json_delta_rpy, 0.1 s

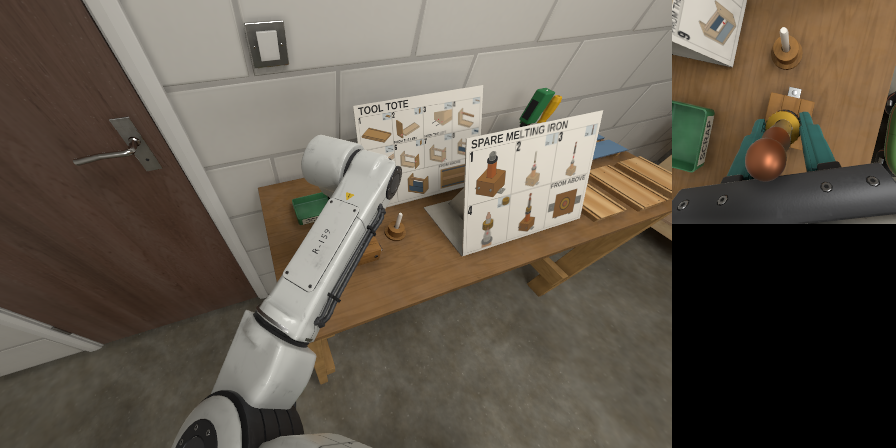R 814 -44 130, 11 -38 -92, -96 -30 0, 35. Base. Head -25 50. Camera 512 163 558, 58 -27 -77, -42 -91 0

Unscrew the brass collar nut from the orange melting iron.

{"arm": {"position": {"x": -0.1, "y": -0.7, "z": 0.1}, "rotation": {"roll": -0.1, "pitch": -0.1, "yaw": 12.1}, "grip": 0.22}}
